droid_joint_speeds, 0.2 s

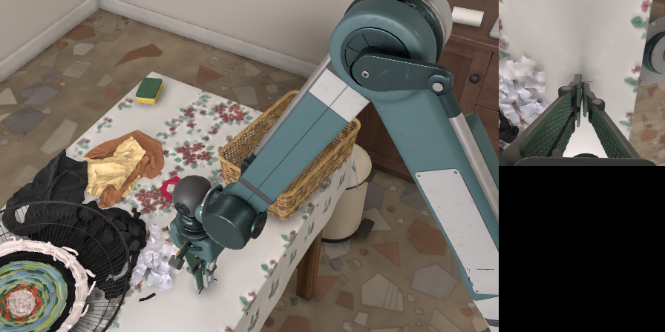R joints -1 34 154 0 90 94, 705 10 35, 0 0 -100, -100 5 0, 1. Torso joints 152. Camera 200 601 1251, 36 -58 -73, -86 -51 -3

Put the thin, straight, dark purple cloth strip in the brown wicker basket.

[0.00, -0.30, -0.32, 0.00, 0.00, 0.00, 1.00, 0.000]
